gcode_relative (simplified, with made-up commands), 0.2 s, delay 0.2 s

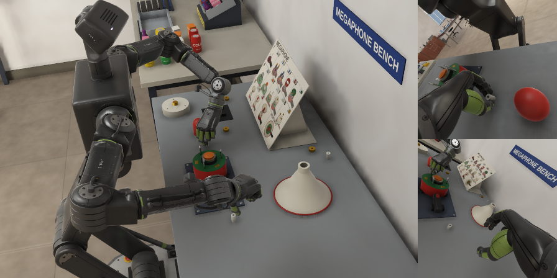R 362 -378 200, 15 16 -98, 69 69 22, 51, tips 15 13 125, 24 80 126, 6 79 125, -10 40 66, -22 39 59. L 339 178 27, 0 1 -100, 71 71 0, 13, tips 15 -32 124, 24 -61 125, 6 -61 125, -10 -40 66, -21 -39 59. Base. Camera 166 -1356 1163, 10 80 -59, 98 -18 -8

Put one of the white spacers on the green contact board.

T1 G91 G1 X0.0 Y0.0 Z0.0 A0.0 B0.0 C0.0 S51.2
T2 G91 G1 X-0.4 Y0.0 Z0.1 A0.0 B0.0 C0.0 S0.0
T2 M100 (index) 0.0 1.5 0.1
T2 M100 (middle) 0.0 1.5 0.1
